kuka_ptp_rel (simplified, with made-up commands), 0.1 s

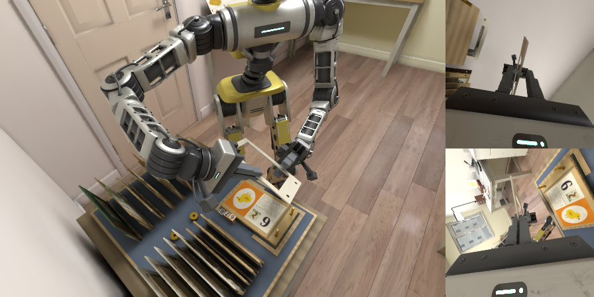R joints 75 58 -75 79 -44 73 11, 501 -209 223, 1 84 -55, 2 -55 -84, 2. L joints 16 5 -51 82 18 29 -72, 464 -116 161, 60 -66 45, -2 55 84, 27. Torso joints 387. Base. Camera 804 -340 642, -69 14 -71, 28 96 -7

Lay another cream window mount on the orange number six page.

R: GRIP(0.0)
L: GRIP(0.4)
